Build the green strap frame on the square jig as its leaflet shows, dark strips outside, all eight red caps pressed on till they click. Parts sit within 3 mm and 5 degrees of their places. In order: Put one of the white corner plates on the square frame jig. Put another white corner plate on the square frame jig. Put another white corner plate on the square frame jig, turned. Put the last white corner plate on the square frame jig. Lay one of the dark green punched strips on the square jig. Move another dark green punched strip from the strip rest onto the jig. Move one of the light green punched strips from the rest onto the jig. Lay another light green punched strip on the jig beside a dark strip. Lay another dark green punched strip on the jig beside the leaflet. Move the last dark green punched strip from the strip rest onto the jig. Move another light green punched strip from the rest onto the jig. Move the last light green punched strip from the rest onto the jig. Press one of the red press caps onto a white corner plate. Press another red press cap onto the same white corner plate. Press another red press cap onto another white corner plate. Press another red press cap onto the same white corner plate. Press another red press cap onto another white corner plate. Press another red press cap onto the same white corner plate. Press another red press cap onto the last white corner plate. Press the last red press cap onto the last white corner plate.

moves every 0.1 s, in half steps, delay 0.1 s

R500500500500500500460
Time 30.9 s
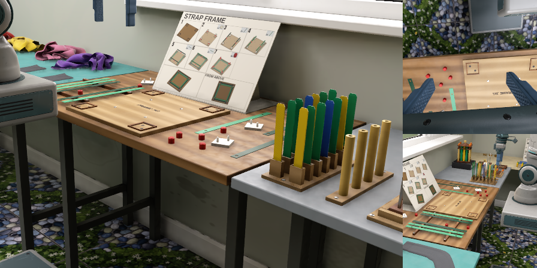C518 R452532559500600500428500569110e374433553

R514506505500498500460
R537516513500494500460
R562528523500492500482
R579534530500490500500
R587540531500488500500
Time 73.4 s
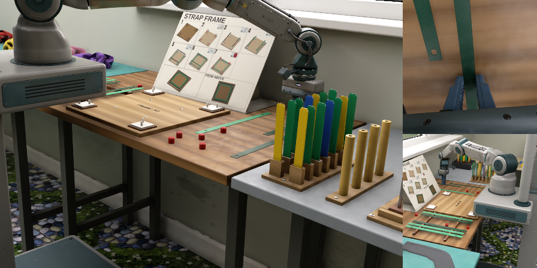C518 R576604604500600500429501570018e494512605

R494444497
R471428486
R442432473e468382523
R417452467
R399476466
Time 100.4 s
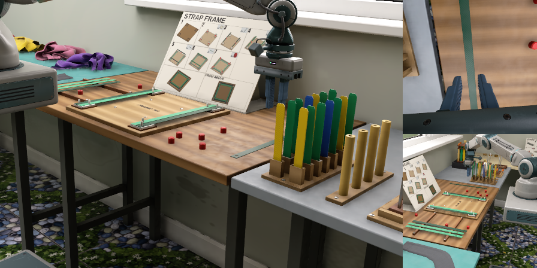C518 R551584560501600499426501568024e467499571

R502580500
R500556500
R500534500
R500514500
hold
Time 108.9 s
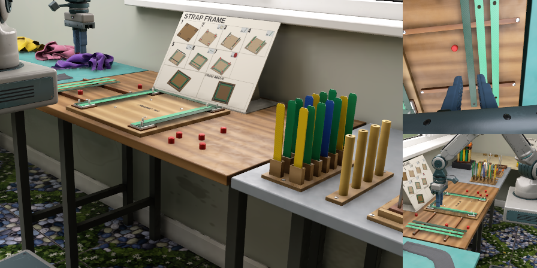C518 R403571684501600500429501571022e367454628

R500588500e507546542
R500600500e514556547
R502594498e516556543
R500578500e515548533
R500554500e512534523
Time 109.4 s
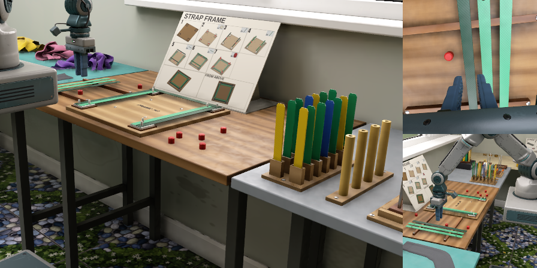C518 R403593684501600500429501570022e370466638

R500534500e509520513
R500516500e504508506
Re502502502
R500498500
R500498498500500500478
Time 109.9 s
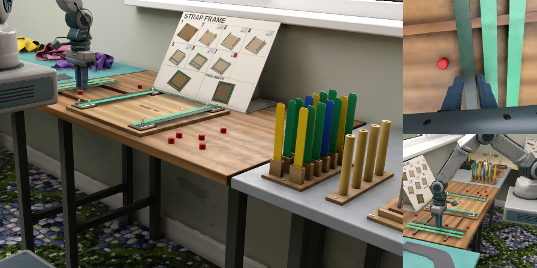C518 R403601684501600500429501570022e372471642

hold
R500500500
hold
hold
hold
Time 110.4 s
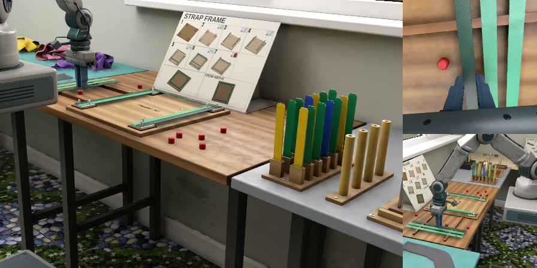C518 R403601684501600500429501570018e372471642

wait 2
R502472496500498502500
R505448490500494502500
R514442471500482500500
R522452450500468500500
R529466435500462500500e529450461
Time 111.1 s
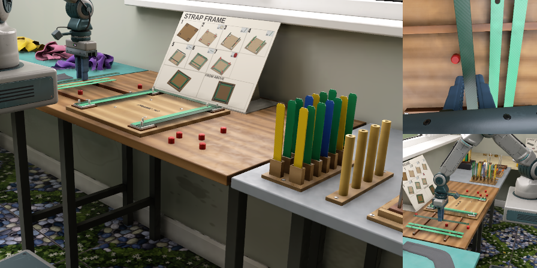C518 R405592679500600500423500563018e373464637

R534480427500462500500
R532492427500462500500
R534496425498460500500
R534498425498460500500
R534500425500462500500
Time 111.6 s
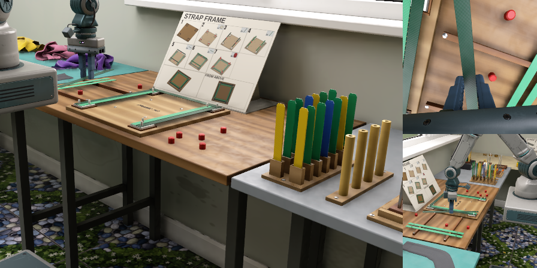C518 R414588660500600500405500531018e384453627

R534502423500462500500
R534502423500462500500
R534502425500462500500
R534500425498462500500
R534502423498462500500
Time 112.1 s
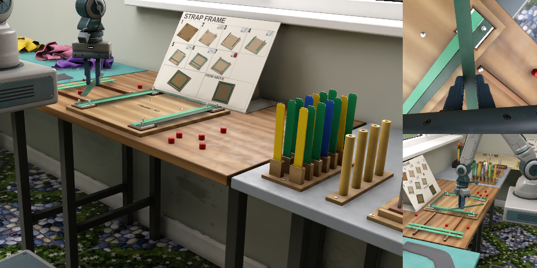C518 R423588639500600501400500495018e400447617

R534504425500462500500
R534504425500462500500
R534506425500462500500
R532506425500462500500
R534508425500462500500
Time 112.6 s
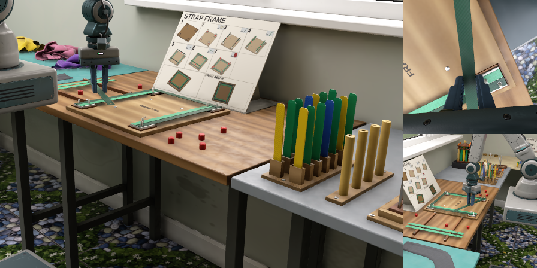C518 R432589619500600500408500460018e414445605

R534510425500462500500
R532514427500464500500
R527514438500468498500
R522514450500474498500
R514508471498484500500
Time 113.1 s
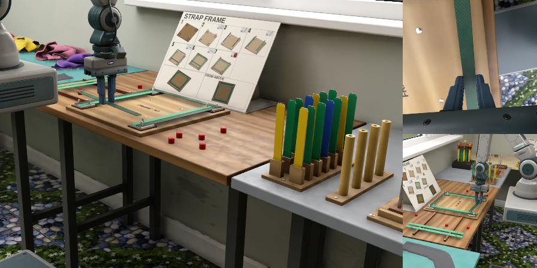C518 R440593600501600501426501432018e427447592

hold
hold
hold
R500508500
R500516500
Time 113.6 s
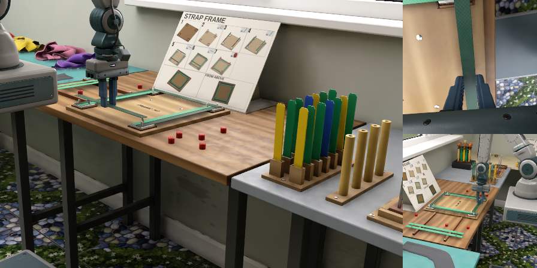C518 R441593597500600500430500429018e429448590

R500518500
R500512500
R500510500
R500510500
R500510500
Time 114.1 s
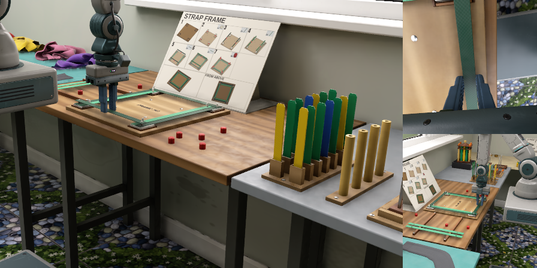C518 R441597597500600500430500429018e432451593

R500510500502500500510
R500506500502500500509
hold
hold
hold
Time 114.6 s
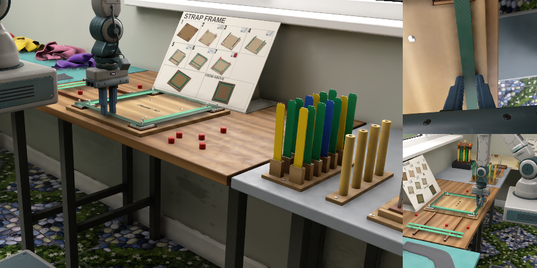C518 R441599597500600500430501429026e433453593

hold
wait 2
R500472502
R499444506500502500500
R486430525498516500500
R474434548498530500495
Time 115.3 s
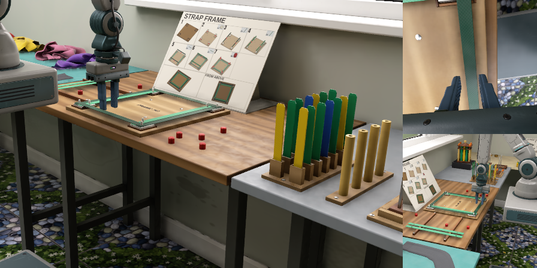C518 R441593598500600501429501429027e429447590

R464448569500538500500e420464523
R458464578500540500500e427480538
R457476584500540502500e436492545
R457482588500538502500e442498545
R457486588500538500500e446502545
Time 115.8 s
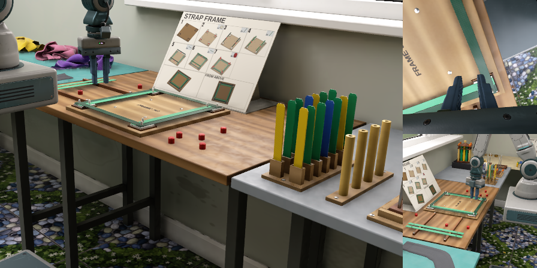C518 R431580616500600500410500457022e409439596

R457488588500540500500
R455490586500540500500
R455492586500538500500
R455492588500538500500
R455494588500540500500
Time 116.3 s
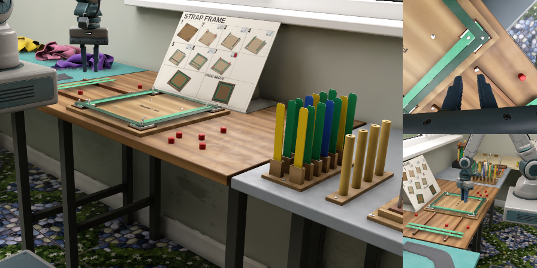C518 R420577640500600500400500492022e394440608

R455496588502540500500
R455496588502538500500
R457494588500538500500
R457496588500540500500
R455498588502540500500e449532540
